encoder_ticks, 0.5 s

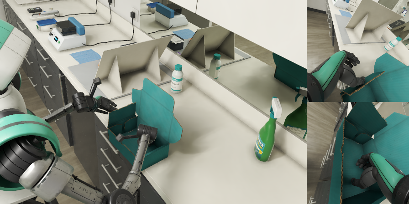R joints 43 31 -55 92 58 -58 -23, 496 -33 18, 10 -4 -99, 42 91 1, 44, tips 15 18 124, 21 77 125, 4 76 126, -13 77 122, -27 78 110. L joints 1 10 -25 128 -33 -89 124, 467 165 123, 78 -26 -57, -14 -96 24, 47, tips 16 -15 124, 21 -77 125, 4 -78 126, -13 -78 122, -28 -80 109. Torso joints 360. Base. Camera -33 -843 956, 47 67 -58, 84 -54 5
2538,2396,1427,3098,2706,1383,1788,44,15,18,124,21,77,125,4,76,126,-13,77,122,-27,78,110,2058,2157,1765,3506,1673,1038,3463,47,16,-15,124,21,-77,125,4,-78,126,-13,-78,122,-28,-80,109,360,0,0,2048

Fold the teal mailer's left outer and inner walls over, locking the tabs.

2532,2392,1422,3082,2704,1392,1781,47,17,18,125,21,84,126,4,76,126,-13,77,122,-27,79,110,2107,2102,1712,3442,1644,956,3560,36,16,-25,123,21,-72,124,4,-74,125,-13,-77,122,-28,-79,109,360,0,0,2048
